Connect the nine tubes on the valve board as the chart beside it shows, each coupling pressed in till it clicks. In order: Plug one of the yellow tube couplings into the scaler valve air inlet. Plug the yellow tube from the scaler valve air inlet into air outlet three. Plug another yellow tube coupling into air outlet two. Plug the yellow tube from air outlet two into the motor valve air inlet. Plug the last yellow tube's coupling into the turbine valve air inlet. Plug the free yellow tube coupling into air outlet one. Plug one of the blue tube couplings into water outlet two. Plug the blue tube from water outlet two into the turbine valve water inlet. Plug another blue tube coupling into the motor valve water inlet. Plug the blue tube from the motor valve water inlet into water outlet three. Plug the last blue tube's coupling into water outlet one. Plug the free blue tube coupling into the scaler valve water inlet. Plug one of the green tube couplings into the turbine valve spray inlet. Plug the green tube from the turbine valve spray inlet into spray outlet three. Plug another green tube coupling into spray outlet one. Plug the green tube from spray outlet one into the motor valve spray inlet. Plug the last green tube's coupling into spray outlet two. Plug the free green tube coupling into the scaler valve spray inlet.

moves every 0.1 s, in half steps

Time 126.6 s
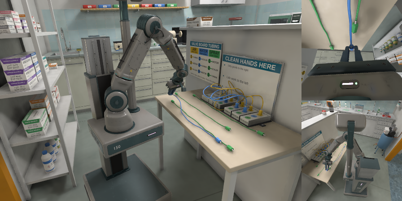C522 R528607551474583549414504449016e496496480

R558478474463470473500
R558480474464470472500
R560480473466468471500
R565482474466468471500
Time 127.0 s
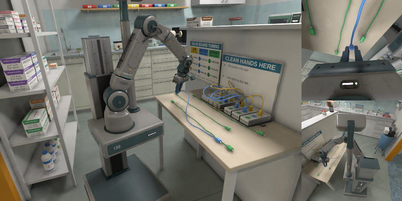C522 R540603545484596521429504430016e493496487

R568482477467470469500
R572486479472470466500
R578490482475470463500
R584494482479468461500
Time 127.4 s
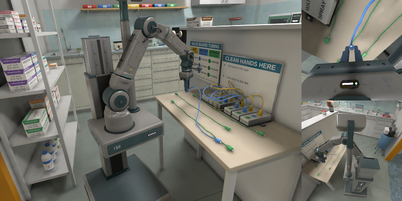C522 R556599541506600500447503415016e493497492

R588498484480468460500
R590498483482468459500
R589498486482468459500
R586498488484470462500
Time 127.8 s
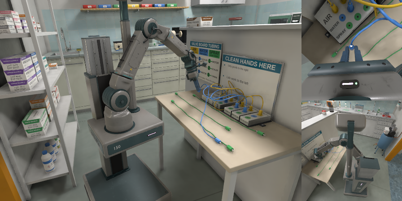C522 R575598537536593491469503405016e493499497

R583502491487472465500
R581508492490476470500
R577514493494480475500
R568518494496484481500
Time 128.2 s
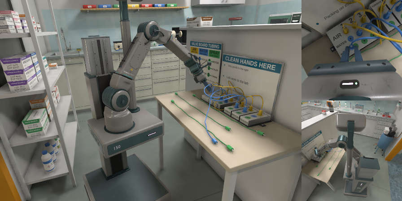C522 R592599536557582492486501401016e496503502

R554518495496488485500
R538514497497492490500
R524508499500496493500
R512504499
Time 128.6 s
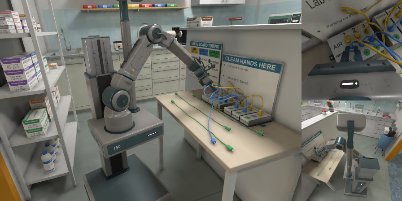C522 R601602535563577494492499400016e499507505

hold
hold
hold
hold
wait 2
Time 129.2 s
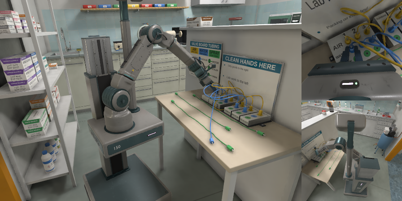C522 R602602535564577495492500400016e500507505

R500510500498500501500
R502520499
R502524499
R500522500
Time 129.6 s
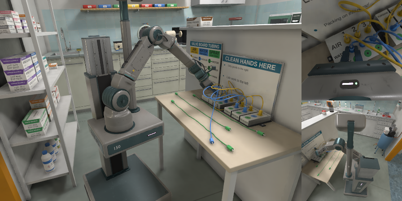C522 R602606535564577494492499400016e501509507

R500522500
R500524500
R500530500
R500534500
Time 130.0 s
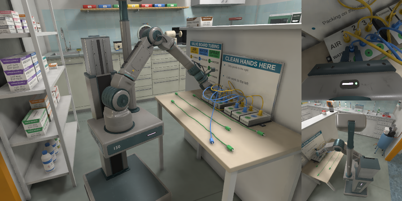C522 R602608535565576494492500400016e501510510

R500532500
hold
R500510500
R500500500
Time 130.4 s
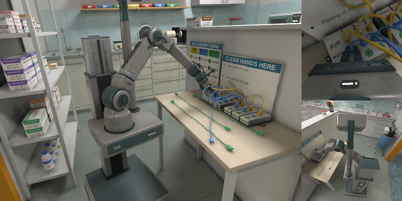C522 R602609535565576494492499400016e500511511

R499498498
hold
hold
R499498498498500501510
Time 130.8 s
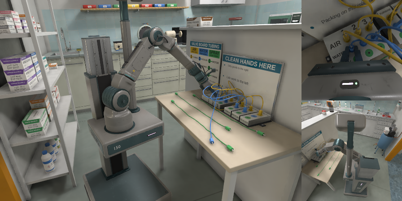C522 R602609535564577494492499400016e501510509

R499498498498500501508
hold
hold
R491490502
R475472503501498502500
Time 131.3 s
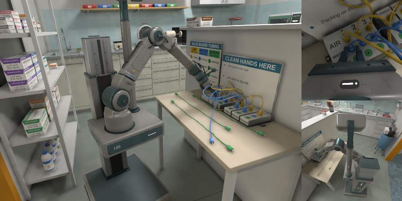C522 R602608535563577494492499400024e501510508

R456452505502496503500
R443434507501494504500
R432430506500490510500
R422436503500484517500
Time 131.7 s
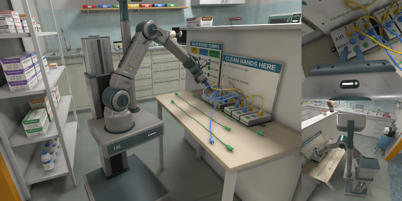C522 R590596537560580498497499400024e492500500

R424452489499478526500
R433470473494470532500
R446486448489466536500
R460498425486464538500
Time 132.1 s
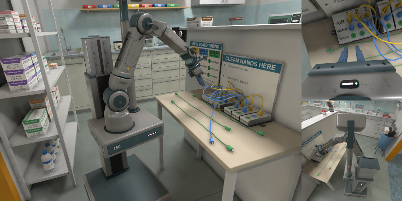C522 R576589531543590504517496402024e488493484

R466504408485462541500
R474506397484462539500
R475504392483462540500
R475506392481462539500
